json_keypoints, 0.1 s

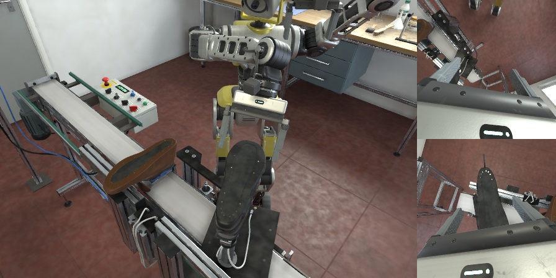R 671 -118 415, 49 -22 -85, -31 -95 6, 110. L 343 77 549, 0 0 -100, 0 100 0, 110. Camera 1134 -218 842, -76 2 -65, 2 100 1
{"right": {"points": [612.9, -92.2, 516.7, 691.6, -56.7, 411.1, 650.9, -179.9, 419.3]}, "left": {"points": [342.5, 77.1, 669.1, 342.6, 142.2, 549.1, 342.6, 12.2, 549.1]}}

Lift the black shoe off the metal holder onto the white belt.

{"right": {"points": [618.9, -97.3, 488.8, 697.6, -61.8, 383.1, 656.8, -184.9, 391.3]}, "left": {"points": [342.9, 77.0, 669.0, 342.9, 142.1, 549.0, 342.9, 12.1, 548.9]}}
